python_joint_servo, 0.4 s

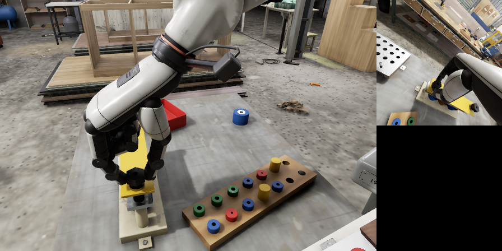R joints 23 23 89 -9 37 -12, 714 -251 998, -1 -1 -100, 93 -36 -1, 11, tips 22 42 176, 22 87 177, 9 62 92, -14 58 82, -30 58 74. Torso joints 477. Base. Camera 815 68 1284, -48 -71 -52, -83 56 -1
arm.servo_j([0.399, 0.398, 1.554, -0.149, 0.640, -0.206])
arm.gripper.move(0.011)
arm.move_thumb(0.022, 0.042, 0.176)
arm.move_index(0.022, 0.087, 0.177)
arm.move_middle(0.009, 0.062, 0.092)
arm.move_ring(-0.014, 0.058, 0.082)
arm.move_little(-0.030, 0.058, 0.074)
torso.move(0.477)
base.move(0.000, 0.000, 0.000)

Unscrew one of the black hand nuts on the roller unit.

arm.servo_j([0.483, 0.457, 1.470, 0.255, 0.797, -0.990])
arm.gripper.move(0.000)
arm.move_thumb(0.024, 0.065, 0.169)
arm.move_index(0.026, 0.067, 0.170)
arm.move_middle(0.009, 0.064, 0.088)
arm.move_ring(-0.014, 0.060, 0.079)
arm.move_little(-0.030, 0.059, 0.073)
